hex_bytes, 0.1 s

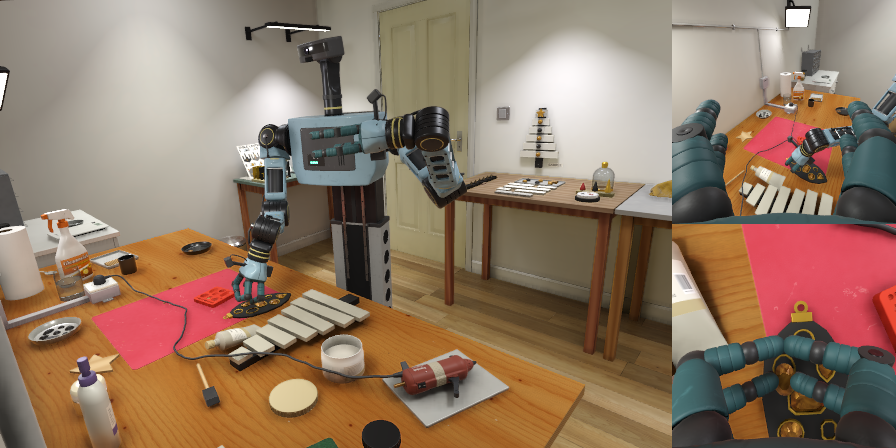R -302 532 1036, -37 90 -23, -52 0 85, 0, tips 19 -7 108, 19 7 108, -19 13 108, -19 -13 109. L -23 86 897, -94 7 33, 34 3 94, 112, tips 19 66 131, 19 -66 131, -19 -66 131, -19 66 131. Base. Camera 568, -2 29 96, 100 7 0

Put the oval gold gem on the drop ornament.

8078157FD800800800FFF800800800800800800800800800800800800800800800800800800000800800800800800800800800800800800800800800800
